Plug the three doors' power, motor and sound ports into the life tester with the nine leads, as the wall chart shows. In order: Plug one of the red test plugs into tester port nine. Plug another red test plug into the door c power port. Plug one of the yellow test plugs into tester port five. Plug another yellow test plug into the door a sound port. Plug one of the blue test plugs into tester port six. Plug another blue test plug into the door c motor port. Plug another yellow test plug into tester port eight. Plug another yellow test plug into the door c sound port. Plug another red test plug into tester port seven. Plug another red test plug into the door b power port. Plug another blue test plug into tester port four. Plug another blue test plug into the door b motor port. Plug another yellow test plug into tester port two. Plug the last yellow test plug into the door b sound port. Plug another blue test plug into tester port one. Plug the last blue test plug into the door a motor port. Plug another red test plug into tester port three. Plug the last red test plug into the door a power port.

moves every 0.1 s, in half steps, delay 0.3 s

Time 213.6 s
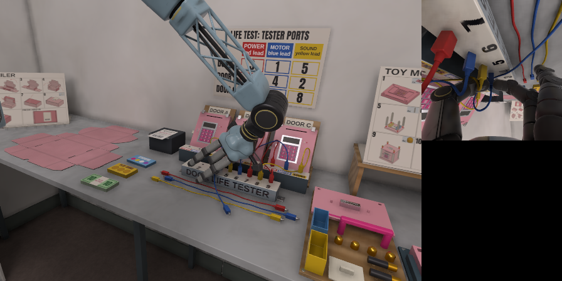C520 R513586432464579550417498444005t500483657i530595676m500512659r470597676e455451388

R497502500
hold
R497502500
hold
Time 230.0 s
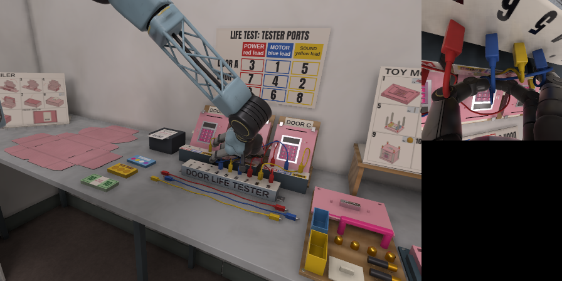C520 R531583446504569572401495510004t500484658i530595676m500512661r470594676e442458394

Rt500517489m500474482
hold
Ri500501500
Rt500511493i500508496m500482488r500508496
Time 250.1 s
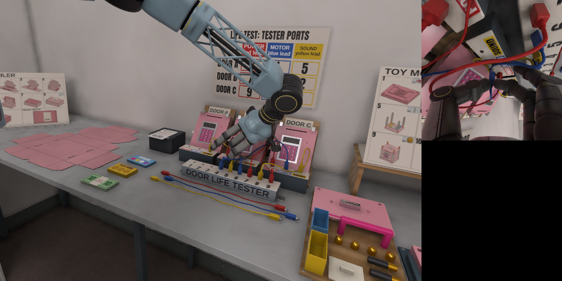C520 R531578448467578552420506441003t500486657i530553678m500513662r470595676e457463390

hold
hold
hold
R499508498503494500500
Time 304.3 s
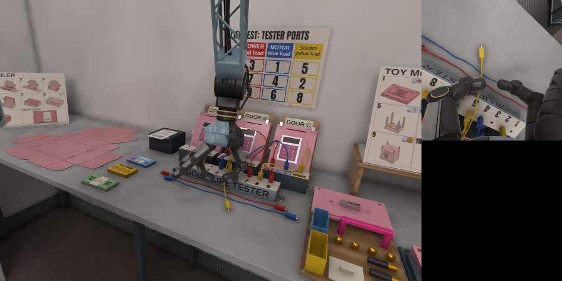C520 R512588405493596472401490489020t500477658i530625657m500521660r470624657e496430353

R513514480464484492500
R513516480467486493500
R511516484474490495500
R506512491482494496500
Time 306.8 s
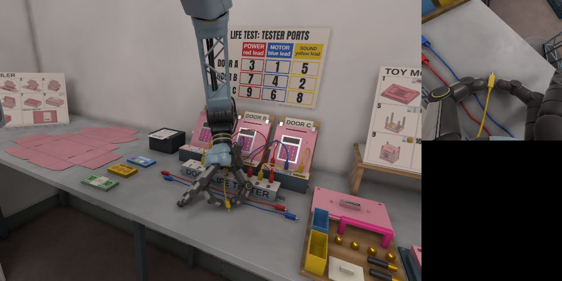C520 R517599392510577437405489472014t500480657i530625657m500517660r470624657e488451370

Rt500501499m500495498
Rt500508496i500497503m500486492r500495504
R498502497t500514492i500493506m500477485r500493506
R499488498t500515492i500491508m500476484r500493506
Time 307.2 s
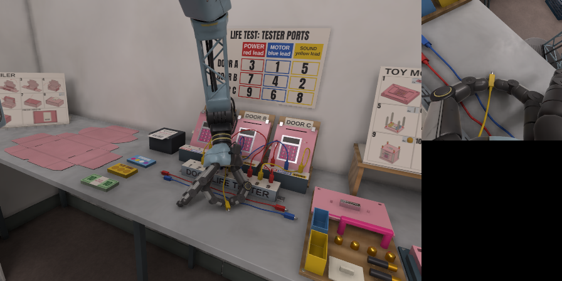C520 R517599392510577437405489472009t500482658i530625657m500514661r470624657e488452371

R502474499t500515492i500492506m500476484r500492506
R503466500t500514493i500492506m500478486r500492506
R504466502t500510495i500492506m500483490r500492506
R503478500t500506497i500496503m500488494r500492505
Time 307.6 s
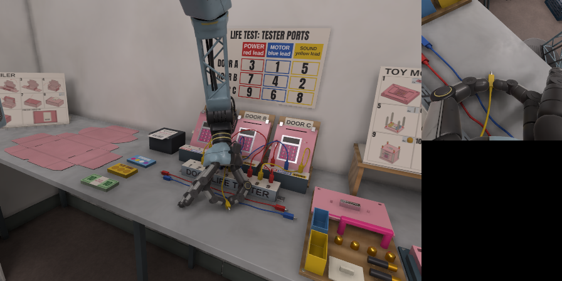C520 R517597392510577437405488472006t500483657i530616665m500512660r470617663e488450370

Rr500492505
Rr500492505
Ri500501499m500488493r500492505
R500498500
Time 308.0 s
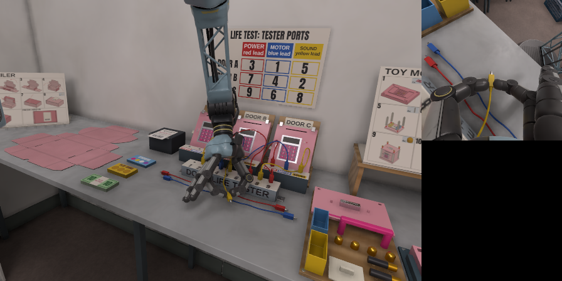C520 R518592392510577437405488472006t500483657i530607671m500512660r470607670e488446369

R500486497504498502500
R501468492510498503500
R502438486518498504500t500507496m500487492
R500416487524498505500t500507497m500488493
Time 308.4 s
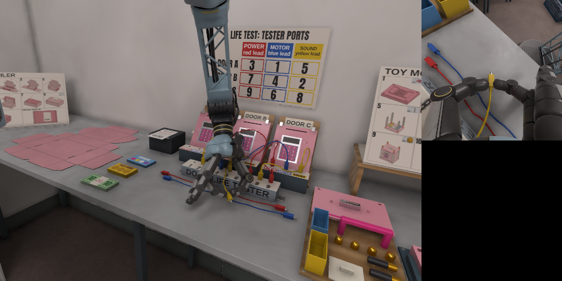C520 R518591392509577437405488471006t500483657i530604673m500512660r470600675e488445368

R500400493528496507500t500507496m500487492
R496396498530496510500t500509495m500484490
R492396509528496511500t500510495m500482489
R489398516528496511500t500512493m500480487
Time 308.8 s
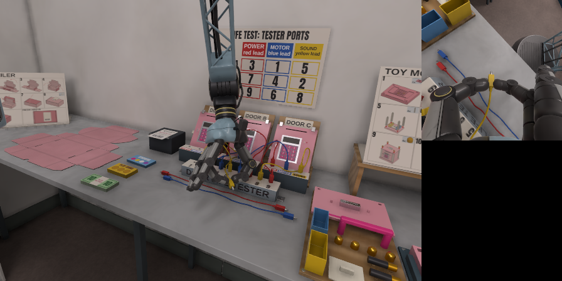C520 R518575390509587451406491467006t500483657i530603673m500512660r470599675e489424356

R483402528528494511500t500513492m500478485
R481404535530494513500t500515492m500476484
R478410544530496513500
R477416553530496513500
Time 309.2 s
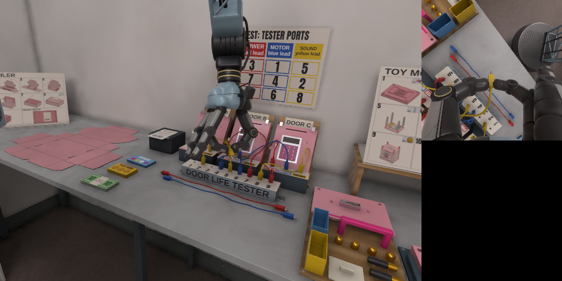C520 R516554394504596471408492461006t500483657i530603673m500512660r470599675e487403337

R473424561528494514500
R471430565528494514500
R469438571529494515500
R466444578529494515500
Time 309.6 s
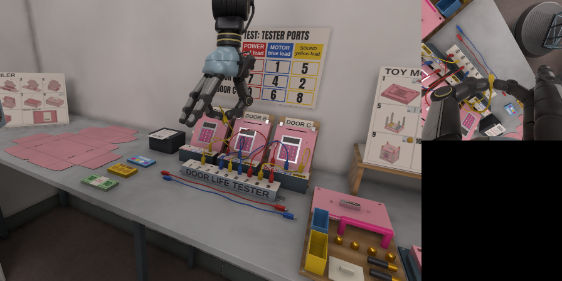C520 R510535406497600492410493456005t500483657i530603673m500512660r470599675e486393324

R467454583529494515500e517506482
R465464587529494515500
R463476591530494517500
R465486592530494517500
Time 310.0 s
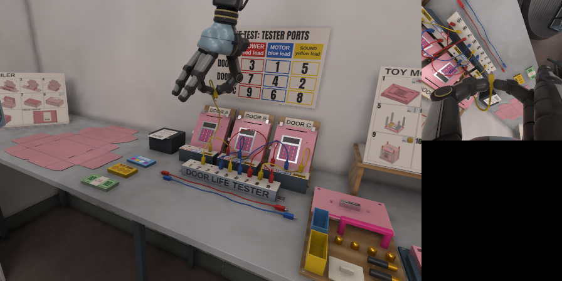C520 R503523422487598512413495451005t500483657i530603673m500512660r470599675e488392319

R465502592530494517500
R463512593530494517500
R466528591529494518500
R470540586529494518500
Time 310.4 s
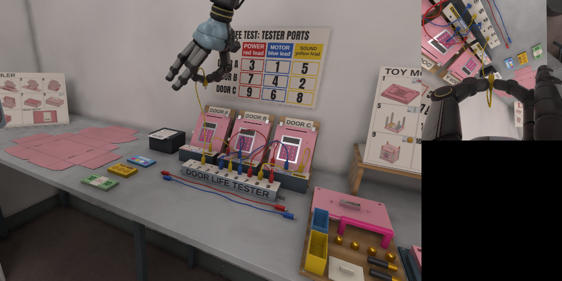C520 R495520442475592531416496446005t500483657i530603673m500512660r470599675e495399320

R476552571528494517500e562594518
R481562557526494515500e559598515
R486568541524494515500e562608506
R493576528521496514500e565618496
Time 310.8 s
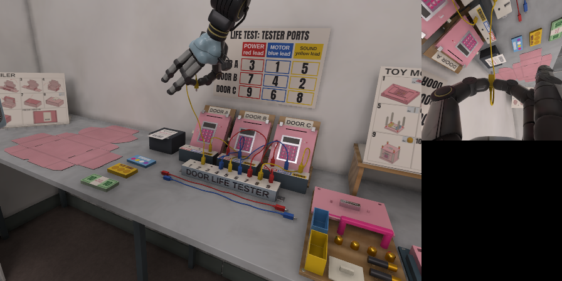C520 R489527460463581546419497441005t500484657i530603673m500512660r470599675e508417325

R496580518521496514500e563624490
R496590515520496513500
R498602511516496511500
R499606506e538634491
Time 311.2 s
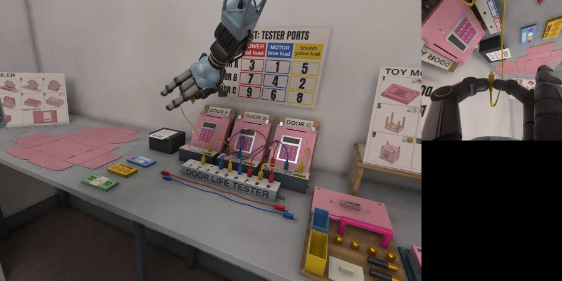C520 R486542467454569556422498438005t500484657i530603673m500512660r470599675e520439325

R500602503505500504500e530630490
R500592500e522618486
R500584500e513602490
R500560500e507574492
